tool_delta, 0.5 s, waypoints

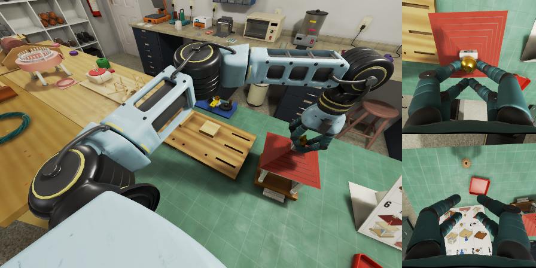R 490 270 -94, 0 100 0, -83 0 55, 26, tips 19 -22 131, 19 21 131, -19 22 131, -19 -21 131. L 297 356 284, 0 100 0, 90 0 -44, 20, tips 19 18 130, 19 -18 130, -19 -6 130, -19 5 130. Base. Camera 590, 0 74 67, 100 0 0

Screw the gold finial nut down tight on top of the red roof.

R500500500500500500499i500500500m500500500r500500500 L510483500500500633485t500489496i500519492m500516491r500483491 B500500500
